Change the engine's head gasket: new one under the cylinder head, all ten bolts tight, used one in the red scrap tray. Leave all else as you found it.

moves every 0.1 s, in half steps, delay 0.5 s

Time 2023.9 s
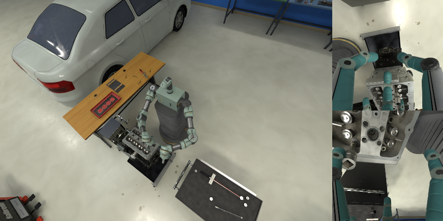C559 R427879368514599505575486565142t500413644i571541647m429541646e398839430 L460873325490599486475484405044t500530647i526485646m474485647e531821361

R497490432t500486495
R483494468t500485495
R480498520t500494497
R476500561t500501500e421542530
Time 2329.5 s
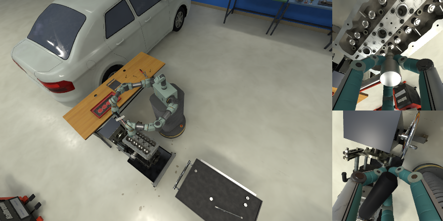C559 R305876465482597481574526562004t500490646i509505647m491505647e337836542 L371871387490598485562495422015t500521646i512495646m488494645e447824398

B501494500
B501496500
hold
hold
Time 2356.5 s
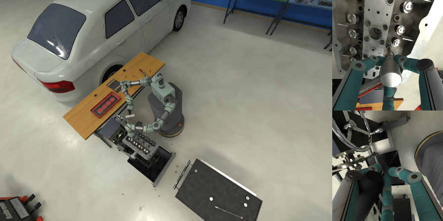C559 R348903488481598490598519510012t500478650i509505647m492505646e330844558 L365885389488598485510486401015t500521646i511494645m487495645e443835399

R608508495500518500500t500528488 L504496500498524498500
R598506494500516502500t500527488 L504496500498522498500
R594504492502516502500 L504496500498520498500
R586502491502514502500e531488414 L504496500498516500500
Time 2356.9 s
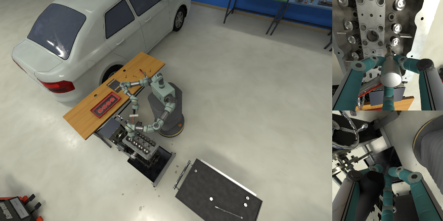C559 R364904489483598490598516493010t500481649i509505647m492505646e331841548 L365885389488598486495485401015t500521646i510494645m487496645e444836398

R581502489502512504500 L504496500500514500500
R575502490502510504500t500523490 L504496500500514500500i473530468
R571502491502510504500 L504496500500514500500
R565500489502508504500 L504496502498512500500
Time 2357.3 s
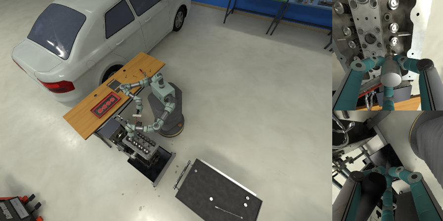C559 R375906488485598490598514483006t500487647i509505647m492505646e333839538 L365885388488598486483484403015t500521646i510494645m487495645e444837398

R561500490503508506500 L504496502498510500500
R553498490
hold
hold
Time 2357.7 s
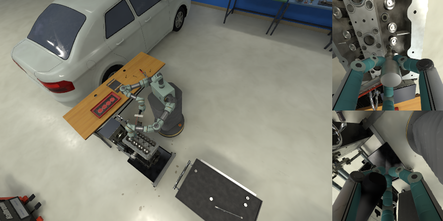C559 R382906487485599491597512477006t500487647i509505647m492505646e335838532 L365885388488598486477484404015t500521646i511494645m487495645e444837398

L504496500500504502500m531516476
hold
hold
R500496504505490508500 L502496502500494502500
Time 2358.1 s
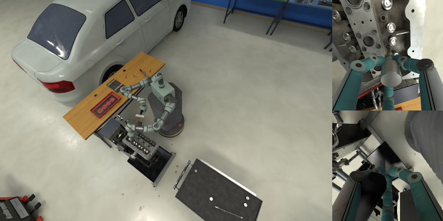C559 R387907486486599491596511473006t500486647i509505647m492505646e338837527 L365885388488598486473483405015t500521646i510494645m487495645e444838398

R467492511507482509500 L500496502502484502500
R435486517507474511500e473510571 L498494502502476502500
R431478515507474513500 L498492502502474500500
R453466513505480512500 L500486504500482500500
R479454510t500511494 L504478504
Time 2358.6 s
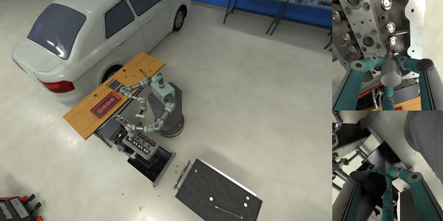C559 R386907486486599491596511474006t500487647i509505647m492505646e337837527 L365885388488598486473483405015t500521646i511494645m487495645e444838398

R499450508t500508495 L506472503m530518475
R503452508t500506496 L507468505500500500500
R491454507500496504500t500504496 L507464507500496500500
R471452509500490502500t500502497m501495499 L505460508500490502500
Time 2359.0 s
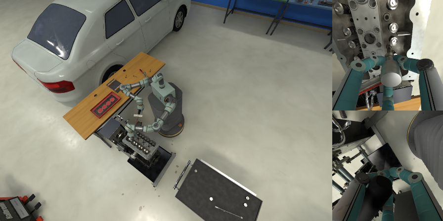C559 R375905489485598491598514487000t500498644i509507647m491507647e333839538 L365885388490598486486485402015t500521646i511495645m488494645e442837399

R449454511500486502500t500500498m501494499 L503458510500486502500
R435454511500482504500t500499499m501494499 L503460510500482502500
R424456508502480504500t500499500m501494499 L503462510500480502500
R418454505502476504500t500499501 L505464508500476504500
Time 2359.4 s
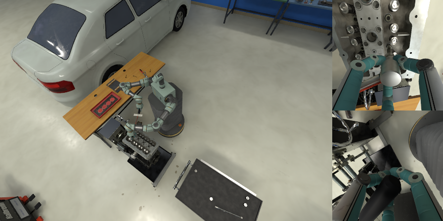C559 R374898490482598492598517490001t500499644i509508647m491509647e333833541 L366881389490599486489485402015t500521646i512495645m489494645e442834400

R407458498502474504500t500499501e492524555 L505468506503474506500
R399462492503470506500t500498501 L504476504503470506500
R388470484503468506500 L502484504502468504500
R379474476503466506500t500499500m501496498 L500490502502466504500
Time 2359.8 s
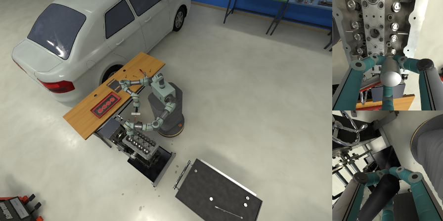C559 R365891492482598491598518499002t500496644i510506647m491506647e332829550 L366875390490599486498485401015t500521646i512495645m489494645e441830401

R376476469503464506500t500499500 L500492504503466506500
R375476461501464508500 L502494502503464506500
R381474454501464508500 L504494502503464506500
R384474448501464508500 L504494502503464506500i471528468m529519476
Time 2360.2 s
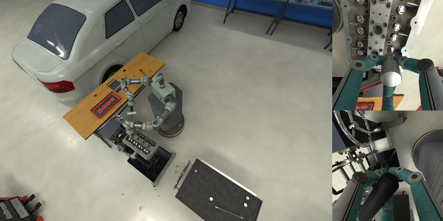C559 R346884490481598490596521518003t500492646i509505647m491505647e330833561 L366871390490598486517488402015t500521646i512495645m489494645e441825402

R387472439503464508500m500497500 L502494502503466506500
R395474435503464508500t500502499 L502494502503466506500
R416476444503470506500m500498500 L504494500502472504500
R441482458501478506500 L504494500502480504500
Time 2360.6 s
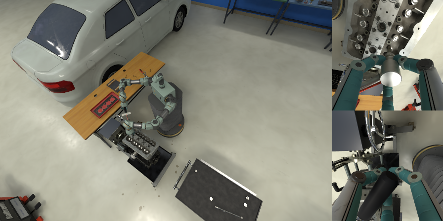C559 R326881485481597487591522536004t500489647i509505647m492504646e330837562 L365871391490598485536490407015t500521646i512495645m489494645e441824402

R465484471498486504500 L504494502502486502500
R478486478498490504500t500503499 L504492502500490502500
R489486487
R495490494m502497498 L504494502
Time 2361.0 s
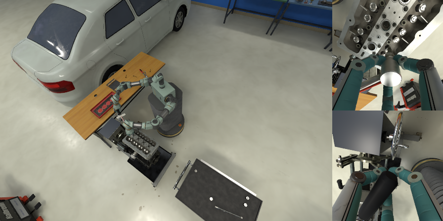C559 R306878475481597486580524555005t500489647i509505647m491505647e330840551 L365871391490598485555493417015t500521646i512495645m489494645e441823402

hold
Rm502496498
hold
Li470527468m528520475
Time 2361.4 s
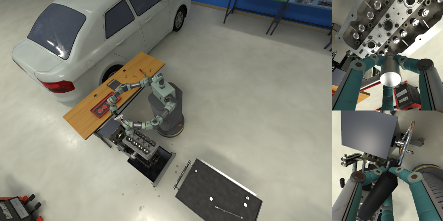C559 R299876469481597485574525562005t500489646i509505647m490506647e332841543 L365870390490598486562495422015t500521646i512495645m489494645e441822402

Rm502496499 B499500500
B498499500
B496499500
B494498500
R504492504 B493498500
B492497500
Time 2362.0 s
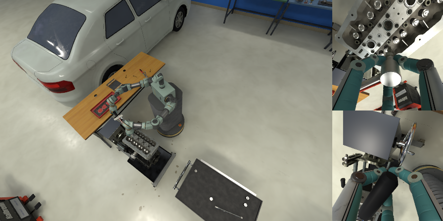C559 R298876469480597484574525563005t500490646i509505647m491506646e332841542 L365871390490598486563495422015t500521646i512495645m488494645e442822402

B491497500
B490497500
B489497500
Rm502495499 B489497500
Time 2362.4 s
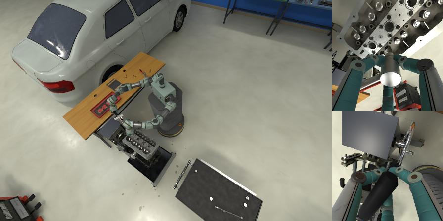C559 R299876470480597484574525563005t500490646i509505647m491506647e334841544 L366871392490598486563495422015t500521646i512495645m488494645e443822404

Rm503495498 B489496500
B490496500
B491497500
B492498500
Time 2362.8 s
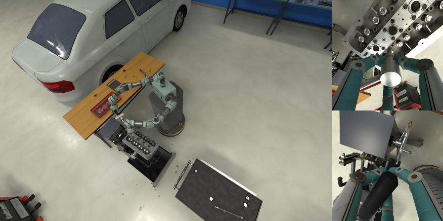C559 R302876474480597484574525563005t500490646i509505647m491506647e336841547 L368871395490598486563495422015t500521646i512495645m488494645e445822407

B493498500
Rm502495498 B494498500
Rt500503499 B496498500
hold
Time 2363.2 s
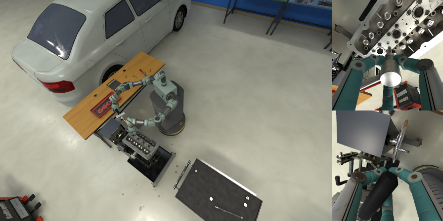C559 R304876477480597484574525563005t500490647i509505647m491505647e338841549 L371870399490598485563495422015t500521646i512495645m488494645e447822410

B498500500
B498500500
B496499500
B494498500
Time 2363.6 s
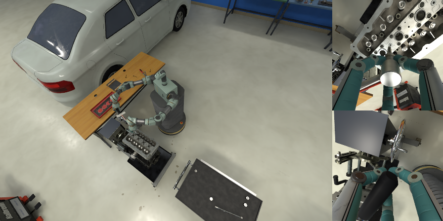C559 R305876479480597484574525563004t500490647i509505647m491505646e339841552 L372871401490598486563495422015t500521646i512495645m488494645e449822413

B492497500
B491497500
Rm501495499 B490497500
B490497500
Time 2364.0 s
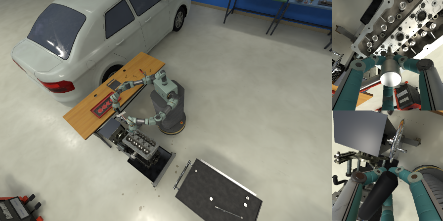C559 R306876480480597484574525563004t500490647i509505647m491505646e340841553 L372871402490598486563495422015t500521646i512495645m488494645e449822414

B491497500
B493498500
B494498500
Rm502495498
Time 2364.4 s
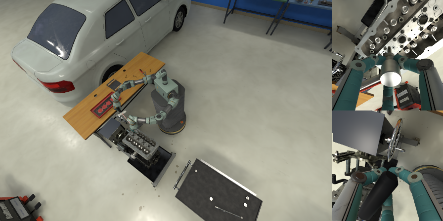C559 R308876483480597484574525563004t500490647i509505647m491505646e341841555 L375870405490598485563495422015t500521646i512495645m488494645e451822416

hold
hold
hold
hold
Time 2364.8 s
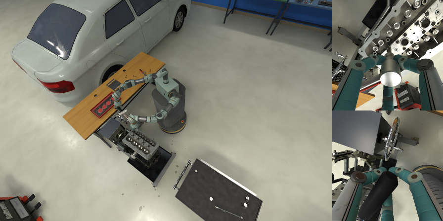C559 R310876486480597484574525563005t500490647i509505647m491505647e344841558 L377870407490598485563495422015t500521646i512495645m488494645e453822419

Rt500504498
hold
hold
hold
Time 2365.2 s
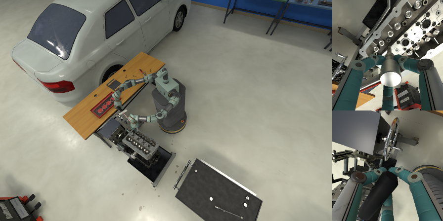C559 R310876486480597484574525563005t500490647i509505647m491505647e344841559 L377871408490598486563495422015t500521646i512495645m488494645e453822420

hold
R504518500 L504512502i470526468m527521475
R504542500498500498500t500503499 L506530499498500498500
R504564496 L504554496
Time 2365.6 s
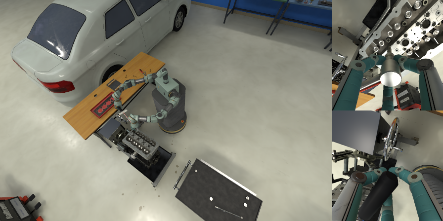C559 R310876486480597484574525563004t500490646i509505647m491505647e344841559 L377870408490598485563495422015t500521646i512495645m488494645e453822420

R499566492 L499562494
R497552492 L497552494
R500532496 L500532496
R502510500 L502510500
hold
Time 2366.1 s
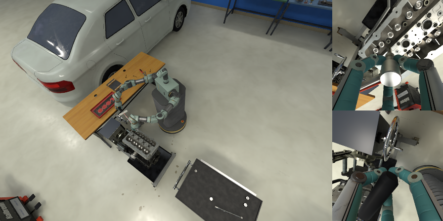C559 R310881486481597484574525563004t500490647i509505647m491505647e344843559 L377874408490598485563494422015t500521646i512495645m488495645e454823419

L504494504
Rt500503498
hold
hold
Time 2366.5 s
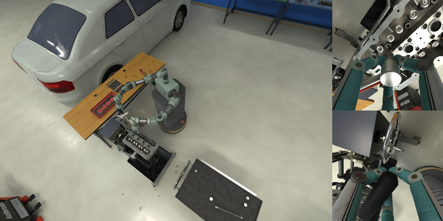C559 R309890484481597484574525563005t500490647i509505647m491505647e344850559 L376883406491598485563494422015t500521646i512495645m488495645e453830419

hold
hold
R505486506504500500500 L504494504502500500500
R505480508506502499500t500503499 L502496504506500499500
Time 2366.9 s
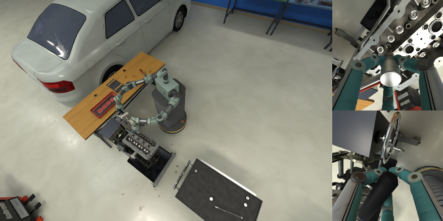C559 R309891484481597483574525563004t500490646i509505647m491505647e345850559 L376884406491598485563494422015t500521646i512495645m488495645e453830418

R505480506
hold
R504492502500500500500 L504494502
hold
hold
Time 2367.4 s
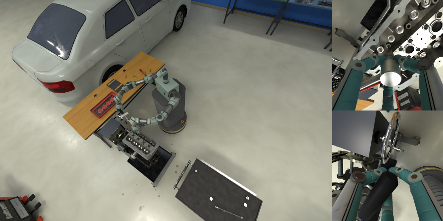C559 R309890484481597484574524563004t500490646i509505647m491505647e345850559 L376884406491598485563494422015t500521646i512495645m488495645e453830418

R502498502498500500500 L504496502
R502504502 L504500502498500502500
R502508502 L502504502
R502506502 L502506500
R502504502 L502504500
R502502502 L504504502
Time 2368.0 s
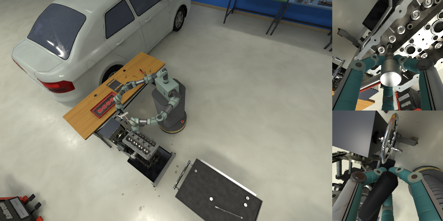C559 R309889485481597486574523563005t500490647i509505647m491505647e345849557 L376884406491599488563496422015t500521646i512495645m488495645e452831419

R502502502 L504504502
R502504502 L504506502
R502506500 L502506500
R502506500 L502506500
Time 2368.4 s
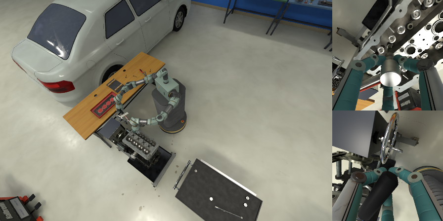C559 R309891484481597486574524563004t500490646i509505647m491505647e345850558 L376885406490599487563496422015t500521646i512495645m488495645e453831418

hold
hold
R504494502 L504496502
hold
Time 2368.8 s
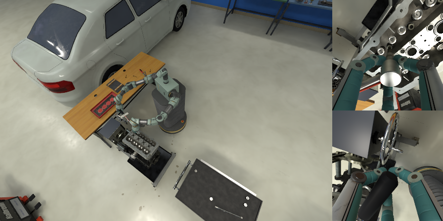C559 R309893484481597486574524563005t500490646i509505647m491505647e345851557 L376887406490599487563496422015t500521646i512495645m488495645e453833418

hold
R520502514498506500500 L504496504498506500500
R535512527496512500500 L506496503494514501500
R555522541496518498500m502495499 L509496505494520501500
R565526545496522498500t500504499 L509496505494522501500
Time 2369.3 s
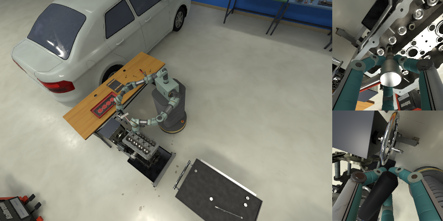C559 R309894484481597486574524563004t500490646i509505647m491505647e345852557 L376888406490599487563496422015t500521646i512495645m488495645e453833418

R575528548498526496500 L508496503494524501500
R586530549498528496500m500498500 L508496501496526498500
R596526550497530494500m500501500 L508496501496530496500
R604520549497530494500t500503498m499503500 L508496501496532496500
R607514547497530494500 L506496501496532496500
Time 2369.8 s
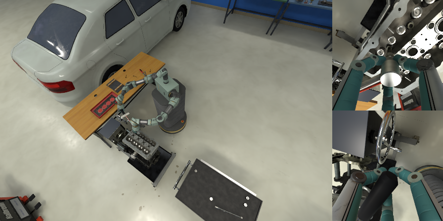C559 R313896487480597485577525559004t500490646i509505647m492504646e344854563 L376889406489598485558494419015t500521646i512495645m488495645e454834417

R611514543497530494500 L506496501496532496500
R614514536497532494500 L506496499497532494500
R618512532497532494500 L506496499497532494500
R622510528497532494500t500506498 L506496499498532496500
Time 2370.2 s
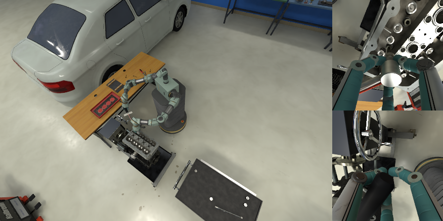C559 R329902496479597487587524543003t500490647i509505647m492503646e342855575 L376889406488598485543491410015t500521646i511495645m488495645e455835416

R623512521497530494500 L506496499496532496500
R624512515498530496500t500508497 L508496499496532496500
R628512511498532496500e505488433 L506496499496532496500
R629510505498532496500t500510496e509486417 L506496499498532496500
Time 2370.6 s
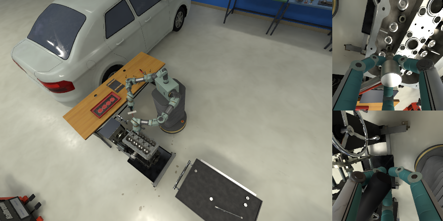C559 R344905503480597488593523528005t500488647i509505647m491505646e342854578 L377889406487598485527489405015t500521646i511495645m487495645e455836416

R631510500497532494500e516488406 L506496499498532496500
R632508492497530494500t500512496 L506496499498532496500
R630506488498530496500t500512495 L506496499496532496500
R617504486498528498500t500513495 L506496499496530496500
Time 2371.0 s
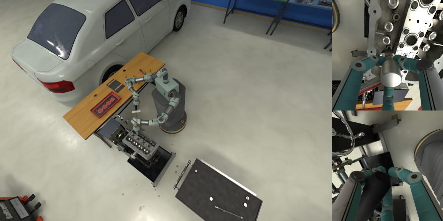C559 R363907506481598490598520510007t500486648i509505647m491505646e342850574 L377889406488598485509486401015t500521646i511495645m487495645e456837416

R601502485498524498500t500514495 L506496499498524498500
R581500486498518498500t500515494 L504496500500518498500
R563500487498512500500 L504496500500514500500
R545498491t500516493 Li472528469m529519475
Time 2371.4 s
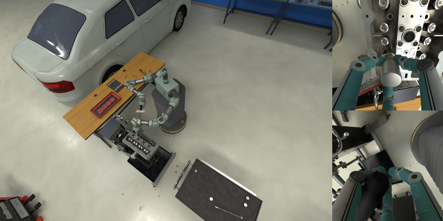C559 R385909506483598492598516488007t500486648i509505647m491505646e345846556 L377889406488598486488485402015t500521646i511494645m487495645e456838416

Rt500517493
Rt500517493
Rt500518493
Rt500518492
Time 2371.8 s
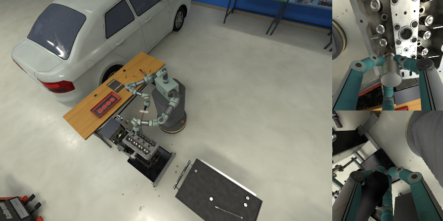C559 R398910504484598493596513475007t500486648i509505647m491505646e350844543 L377889406488598486474484405015t500521646i511494645m487495645e456839416

R518496498 L504496500500500500500
R496494502502494504500t500517492 L502496502500494500500
R473492509503488506500e484512536 L500494502500488500500
R453486513503482508500 L500494502500482500500
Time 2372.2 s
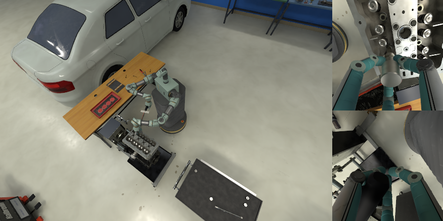C559 R400911504485599492595513473005t500488647i509505647m491505646e350843542 L377889406487598486472483405015t500521646i511494645m487495645e456839416

R447476514503482508500 L500490504500482500500
R463464512503486506500t500510495 L502484504500486500500
R483454508501492506500t500507496 L502478504
R499452506t500505497m500498500 L504472504
R502456504t500503498 L505468506500498500500
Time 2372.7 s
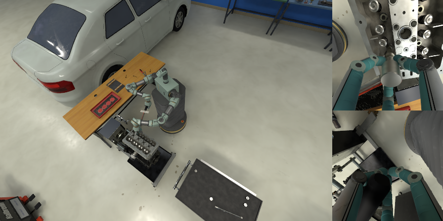C559 R398910504485599493596513476002t500493645i509505647m491505646e349844545 L377889406488598486475484405015t500521646i511494645m487495645e455839416

R488464505500496502500t500501499m501497500 L504474504500496500500
R469474507500492502500t500500499m501496499 L502480504500490500500
R447482508500486502500t500499499 L502488504500486502500
R433486509500482502500t500499500m501496499 L501492506500482502500
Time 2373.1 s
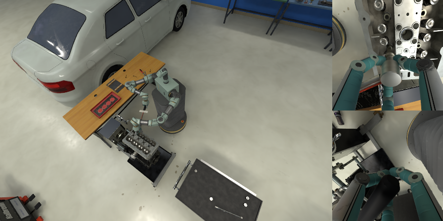C559 R391906507484598493598515485001t500498644i509507647m491507647e346842553 L377888406490598486483484403015t500521646i512495645m488494645e454837417

R422488508500478504500t500499500m501496499e484530574 L500494504500478504500
R416486505502476504500t500499500m501496499e485536572 L500494504502476504500
R405484500503474506500t500499500m501496499 L500494504503474506500
R395482495503472506500 L502492502503472506500
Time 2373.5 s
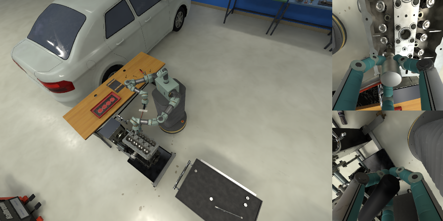C559 R389901507482598493598517487002t500496644i509507647m490507647e345837555 L378884406490599486486485402015t500521646i512495645m488494645e454835417

R384482488501468506500t499500500m501496499 L502494502503468506500
R378480483503466506500 L502496502502466504500
R375478475503464506500 L500494502502464504500
R376476469503464508500 L500494504503464506500
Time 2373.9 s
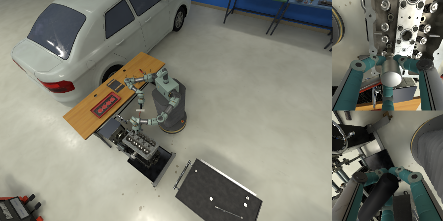C559 R376899508482598491598518500003t500492645i509506647m491506647e342841567 L377884407490598486498485401015t500521646i512495645m488494645e453834418

R379474460503464508500 L502494502503464506500
R385474454503464508500 L504494502503464506500
R392472449501466506500e505522453 L504492502503468506500
R406476451501470506500e506520445 L502494502502470504500
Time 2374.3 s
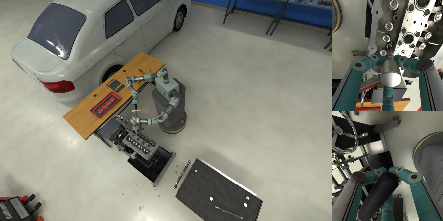C559 R357897507481598490596521518004t500490646i509505647m491505647e342846577 L377884407490598486517488402015t500521646i512495645m488494645e454833417

R430480461500476504500e507518449 L502494502502478504500e490496505
R453484471500482504500 L502494502502484502500
R470484479498488504500 L504492502500488502500
R478488484498492504500 L504494502500490502500
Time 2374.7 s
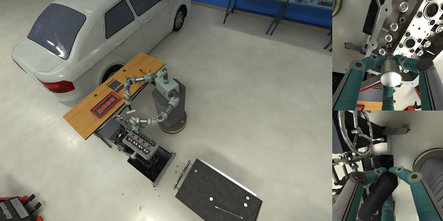C559 R335894500480597488589523539004t500490646i509505647m491505647e342849576 L377884407490598485538490408015t500521646i512495645m488494645e453832418

R487490489
Rt500502500m501497498
hold
hold
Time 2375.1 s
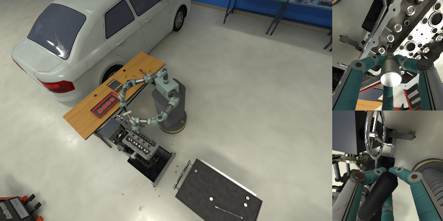C559 R319891492481597486581524553004t500490646i509505647m491505647e343852567 L376883407490598486552493415015t500521646i512495645m488494645e453830418

Rm500497499
R504494502500500500500
R504498502t500502499 L504498502
R504502500m500497500 L502504502
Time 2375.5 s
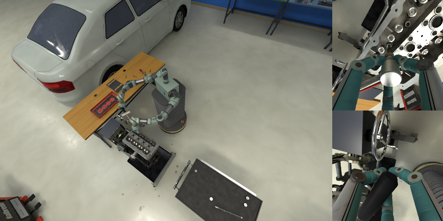C559 R316891490480597486579525556005t500490647i509505647m491505646e343852566 L376884407490598486556494417015t500521646i512495645m488494645e453830418

R502504500 L502506500
R502504500 L502506500
R502504500 L502504500
R502504500 L502504502
R502504500t500502498 L504504502
